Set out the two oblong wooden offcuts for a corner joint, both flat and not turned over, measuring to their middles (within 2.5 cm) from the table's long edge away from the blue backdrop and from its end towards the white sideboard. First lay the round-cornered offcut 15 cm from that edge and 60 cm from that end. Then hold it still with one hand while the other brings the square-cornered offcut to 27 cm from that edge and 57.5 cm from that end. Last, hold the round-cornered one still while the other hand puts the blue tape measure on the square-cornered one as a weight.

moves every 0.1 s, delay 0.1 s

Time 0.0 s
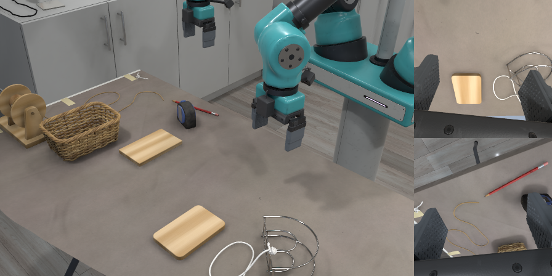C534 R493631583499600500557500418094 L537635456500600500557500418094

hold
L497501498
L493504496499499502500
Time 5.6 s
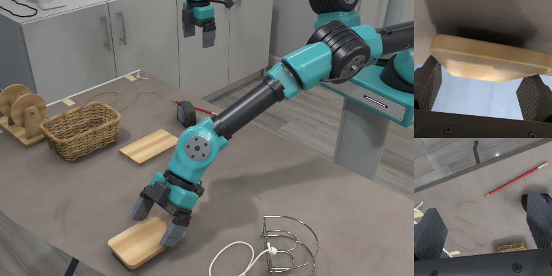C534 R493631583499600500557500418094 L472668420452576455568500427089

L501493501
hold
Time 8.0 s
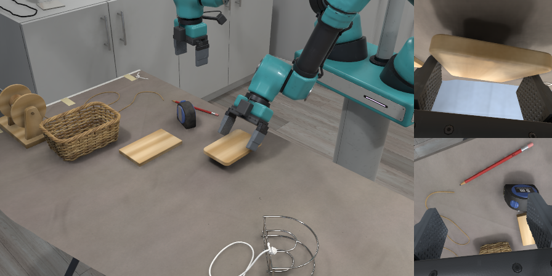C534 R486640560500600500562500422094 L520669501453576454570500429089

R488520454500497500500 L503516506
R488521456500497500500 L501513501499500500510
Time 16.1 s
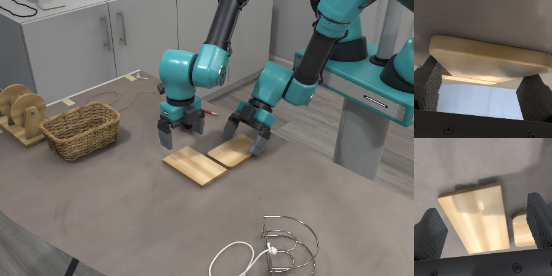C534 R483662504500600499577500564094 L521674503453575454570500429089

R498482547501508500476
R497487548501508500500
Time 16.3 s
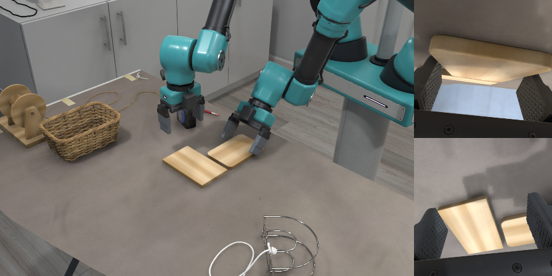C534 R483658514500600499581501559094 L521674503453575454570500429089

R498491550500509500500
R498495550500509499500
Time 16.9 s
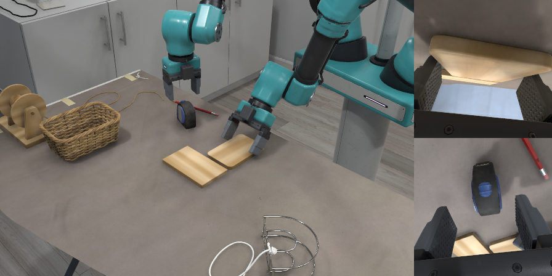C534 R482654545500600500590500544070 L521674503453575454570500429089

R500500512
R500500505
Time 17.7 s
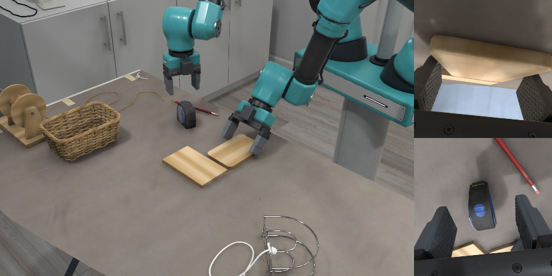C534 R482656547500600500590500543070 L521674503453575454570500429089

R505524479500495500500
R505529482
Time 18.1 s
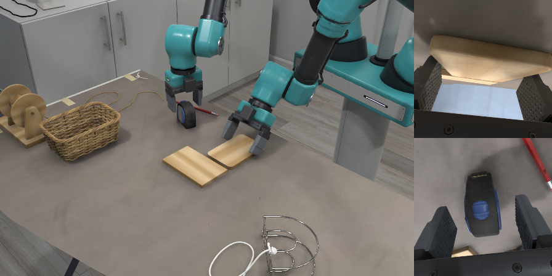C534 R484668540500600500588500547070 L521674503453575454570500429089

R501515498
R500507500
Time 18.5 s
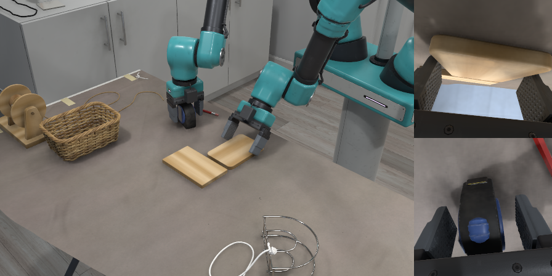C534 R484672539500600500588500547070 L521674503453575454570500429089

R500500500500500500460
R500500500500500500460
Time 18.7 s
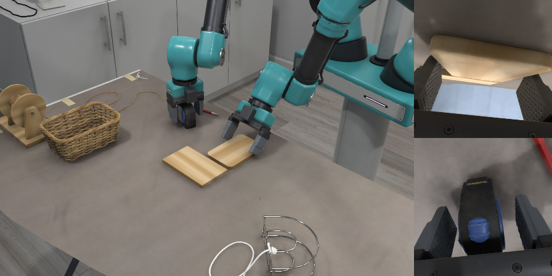C534 R484672539500600500588500547064 L521674503453575454570500429089

R500500500500500500460
R500500500500500500465
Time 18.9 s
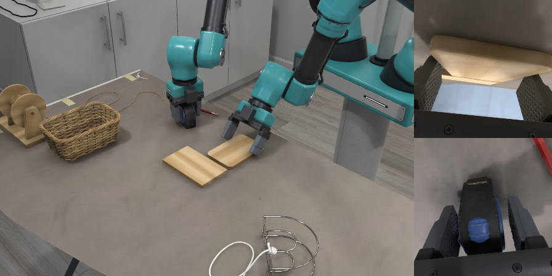C534 R484672539500600500588500547046 L521674503453575454570500429089

hold
hold
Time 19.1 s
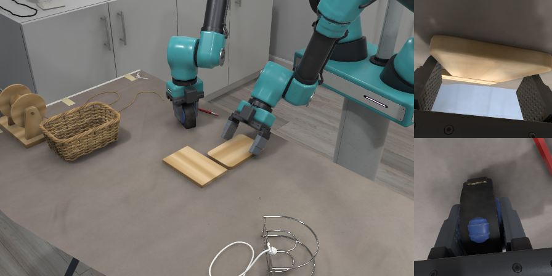C534 R484672539500600500588500547032 L521674503453575454570500429089

hold
hold
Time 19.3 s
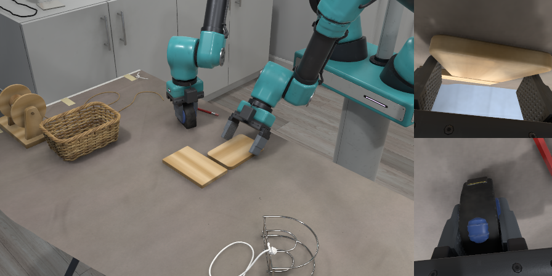C534 R484672539500600500588500547032 L521674503453575454570500429089

hold
R500496500
R500492500
R500484500
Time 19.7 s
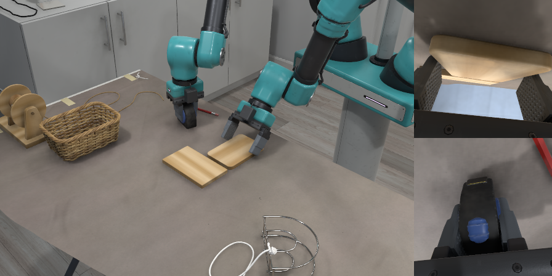C534 R484671540500600500588500547032 L521674503453575454570500429089

R500480500
R500482500
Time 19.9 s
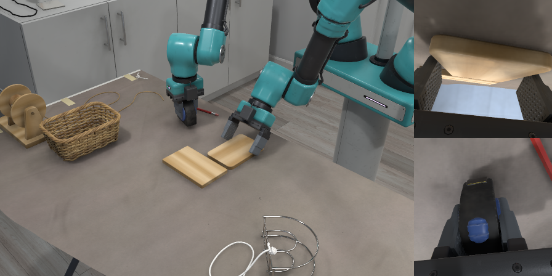C534 R484666540500600500588500547032 L521674503453575454570500429089

R500488500
R500493499
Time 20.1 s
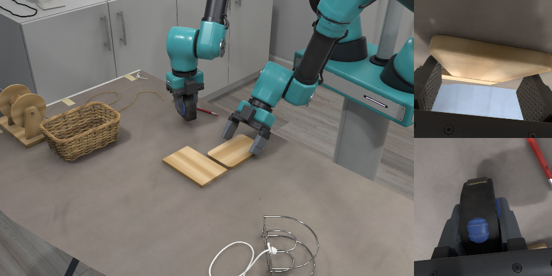C534 R484664540500600500588500547032 L521674503453575454570500429089

hold
hold
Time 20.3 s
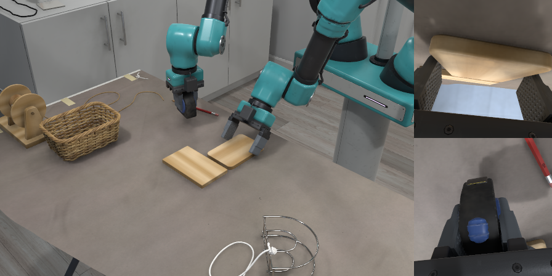C534 R484663539500600500588500547032 L521674503453575454570500429089

hold
R501499495
R502498487
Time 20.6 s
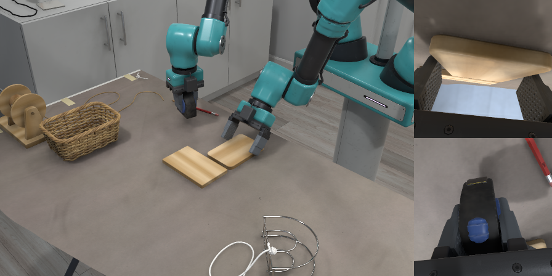C534 R484663539500600500588500547032 L521674503453575454570500429089

R504495475
R505494465
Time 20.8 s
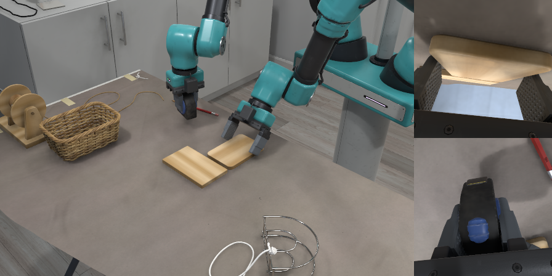C534 R485663536500600500588500547032 L521674503453575454570500429089

R506494456
R507494452
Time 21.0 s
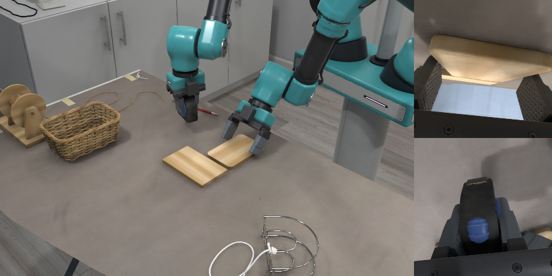C534 R486662527500600500588500547032 L521674503453575454570500429089

R508496450
R508499450
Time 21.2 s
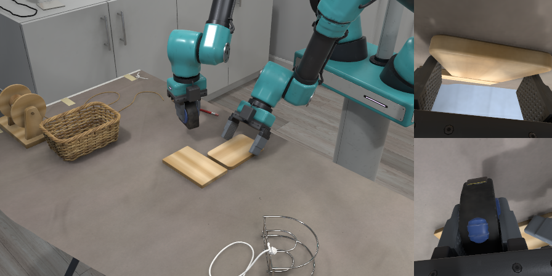C534 R487660514500600500588500547032 L521674503453575454570500429089

R508502450
R508504450
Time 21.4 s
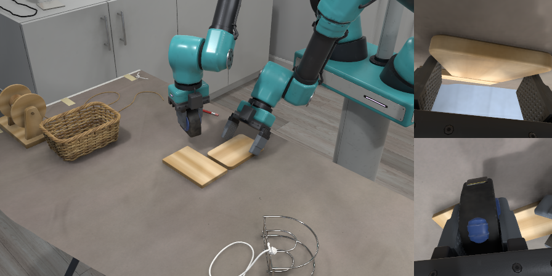C534 R489660505500600500588500547032 L521674503453575454570500429089

R507506454
R507508457
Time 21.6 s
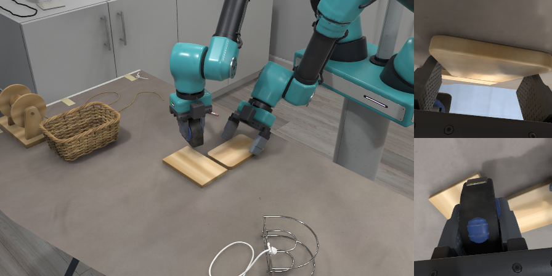C534 R490661495500600500588500547032 L521674503453575454570500429089

R504511471
R502514485
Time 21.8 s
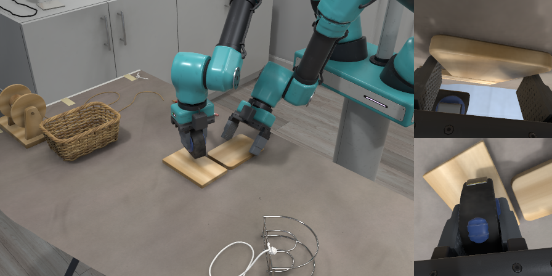C534 R492664485500600500588500547032 L521674503453575454570500429089

R500513495
R500511499
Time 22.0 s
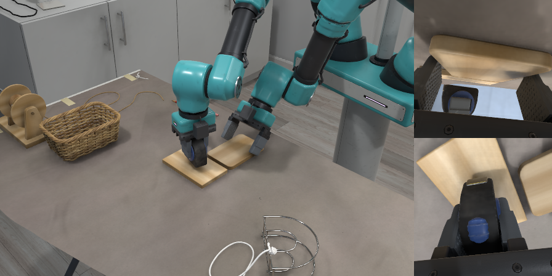C534 R492667484500600500588500547032 L521674503453575454570500429089

R500506500
hold
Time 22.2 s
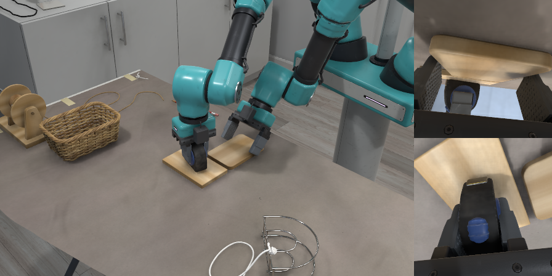C534 R492669484500600500588500547032 L521674503453575454570500429089

hold
R500502500500500500524
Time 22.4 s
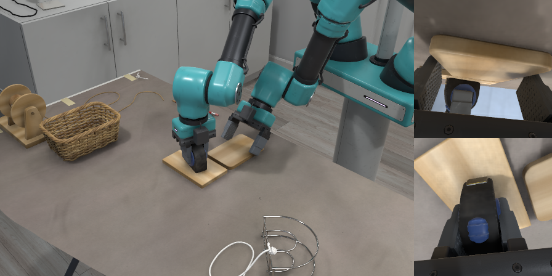C534 R492669484500600500588500547032 L521674503453575454570500429089

hold
hold
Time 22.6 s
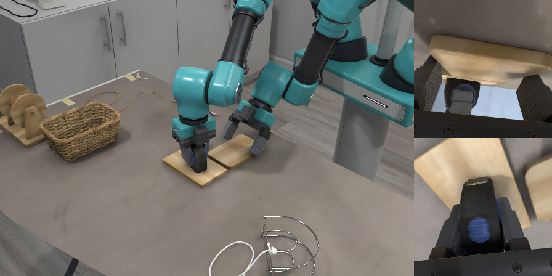C534 R492669484500600500588500547044 L521674503453575454570500429089

hold
hold
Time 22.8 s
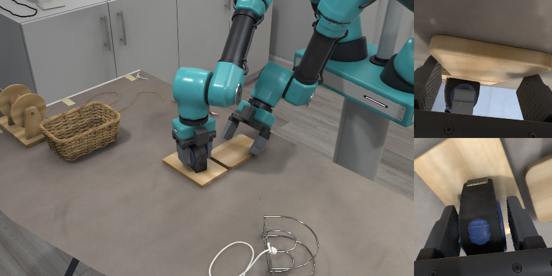C534 R492669484500600500588500547056 L521674503453575454570500429089

hold
R500496500
R500490500
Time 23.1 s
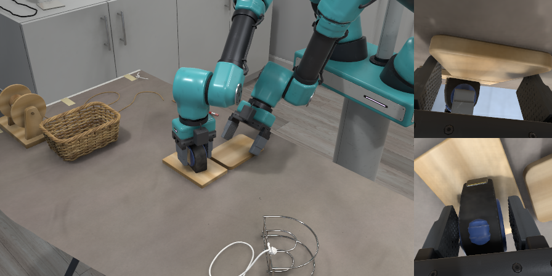C534 R492669484500600500588500547056 L521674503453575454570500429089

R500480500
R500468500
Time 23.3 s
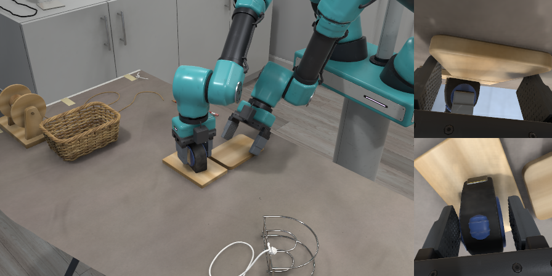C534 R492666484500600500588500547056 L521674503453575454570500429089

R498460505500500500538 L500500500500500500510
R495460513
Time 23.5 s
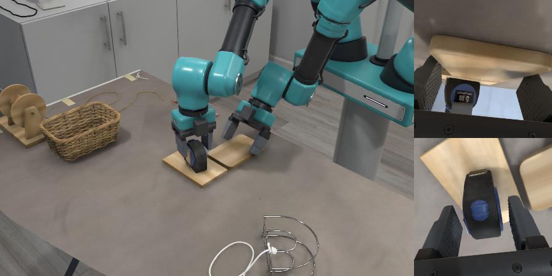C534 R492658484500600500588500547056 L521674503453575454570500429090

R490464525 L500497500
R485473537 L500491500
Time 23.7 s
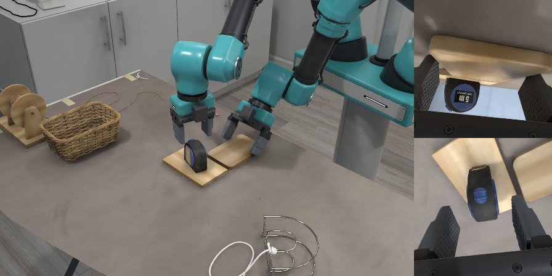C534 R490650488500600500588500547072 L521674503453575454570500429094

R482478544 L501482500
R482479547 L503473498
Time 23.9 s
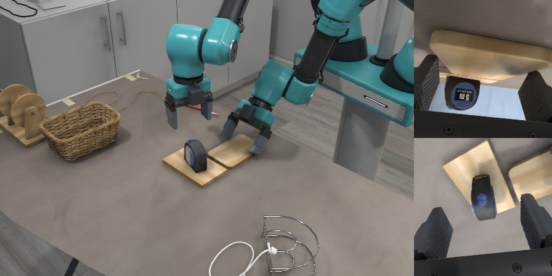C534 R487645497500600500588500547090 L521671503453575454570500429094

R484479544 L510466494
R484481541 L519463488
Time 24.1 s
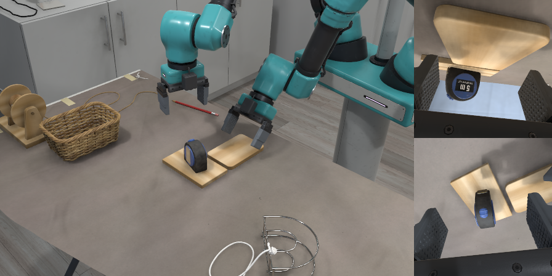C534 R483640507500600499588500547094 L522665502453575454570500429094

R487485533 L525464485
R491490523 L524467485
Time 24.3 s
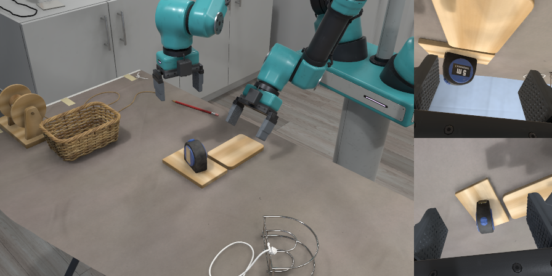C534 R480636515500600500588500547094 L527657499453575454570500429094

R496495512 L519475487
R498498505 L514483491
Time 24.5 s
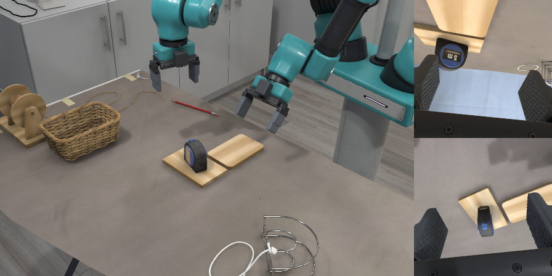C534 R479634519500600500588500547094 L532650496453575454570500429094

L508491496
hold
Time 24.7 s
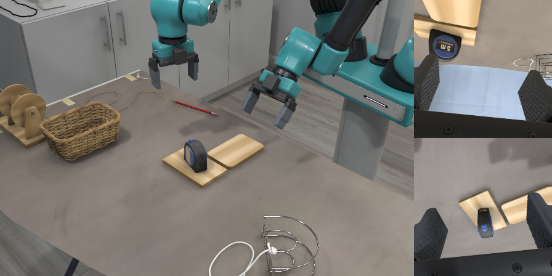C534 R478634520500600500588500547094 L535647495453575454570500429094

R500500500
hold
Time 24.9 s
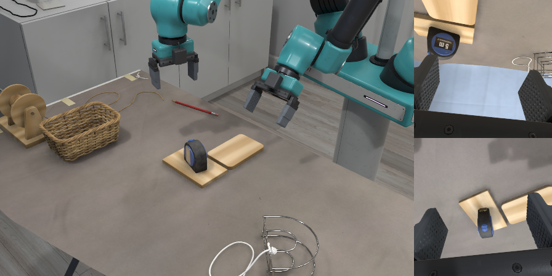C534 R478634520500600500588500547094 L535646494453575454570500429094

hold
hold
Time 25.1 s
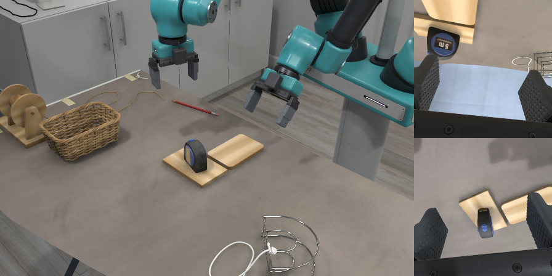C534 R478634520500600500588500547094 L535647494453575454570500429094

hold
hold
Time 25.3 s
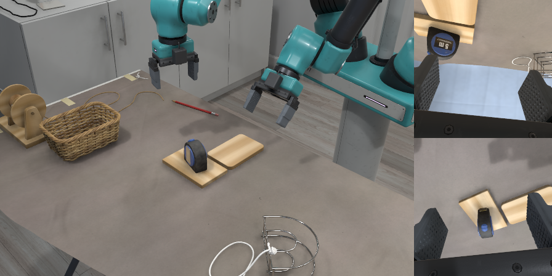C534 R478634520500600500588500547094 L535647494453575454570500429094

hold
hold
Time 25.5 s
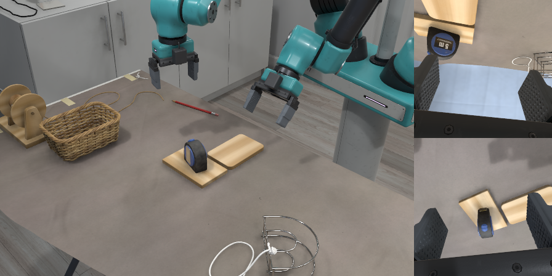C534 R478634520500600500588500547094 L535647494453575454570500429094

done
